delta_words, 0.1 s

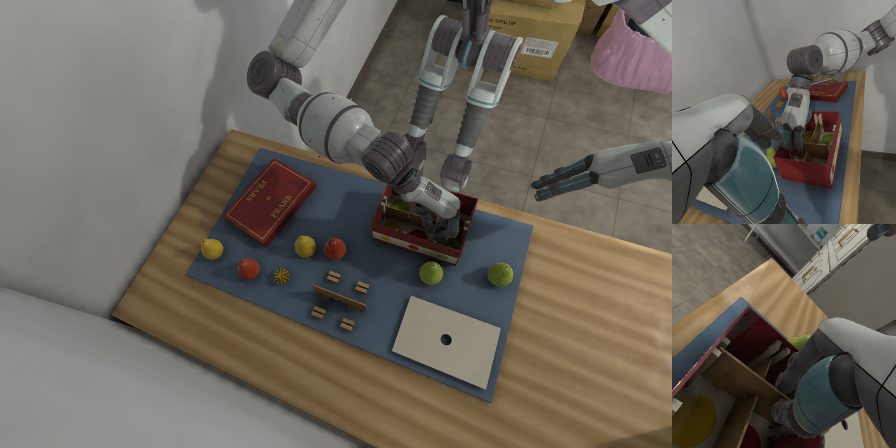R 136 874 396, -1 98 -22, 91 -8 -40, 0, tips 22 48 152, 30 65 154, 5 67 154. L 384 690 399, -23 94 26, 96 17 23, 119, tips 21 14 152, 30 -130 154, 6 -130 154. Base. Camera 965, -12 89 43, 99 13 0

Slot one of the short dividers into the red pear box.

R down 18 tipaway 0t503519493i499487494m501494497 L right 0t500500500i500500500m500500500 B500500500
